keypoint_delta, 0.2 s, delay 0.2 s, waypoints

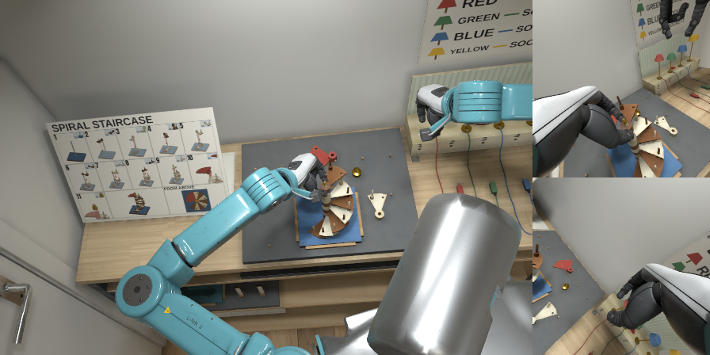R 213 872 599, 0 100 0, -24 0 97, 16, tips 15 25 124, 16 69 125, 6 44 74. L -11 968 525, 42 91 -4, -13 2 -99, 7, tips 15 -31 124, 15 -62 126, 7 -45 63. Base. Camera 1953, -12 86 49, 99 14 0

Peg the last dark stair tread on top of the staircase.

R500500500501501497499501505t500500500i500500500m500500500 L501508504500499501500499486t501493498i501508498m500501500 B500500500
